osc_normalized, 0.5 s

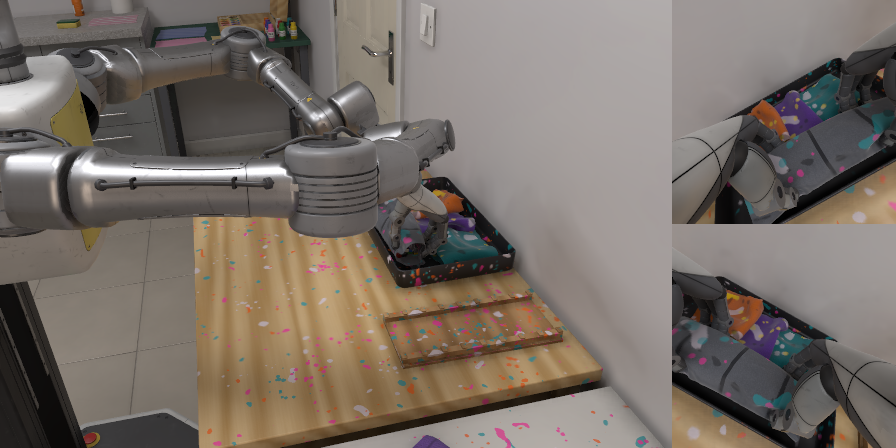R 670 -27 840, -24 15 -96, 97 0 -24, 37, tips 14 25 134, 25 78 136, 7 79 136, -11 72 131. L 669 113 840, -24 -15 -96, -97 -1 24, 40, tips 14 -23 134, 25 -78 135, 7 -79 136, -12 -80 131. Base. Camera 350 -932 1427, 17 85 -49, 98 -22 -4

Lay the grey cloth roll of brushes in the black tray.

[0.004, 0.002, -0.015, 0.004, -0.029, -0.001, 0.57, 0.000, 0.000, 0.000, 0.000, 0.000, 0.000, 0.000, 0.000, 0.000, 0.000, 0.000, 0.000, 0.003, 0.004, -0.014, -0.006, -0.016, 0.000, 0.52, 0.000, 0.000, 0.000, 0.000, 0.000, 0.000, 0.000, 0.000, 0.000, 0.000, 0.000, 0.000, 0.000, 0.000, 0.000]
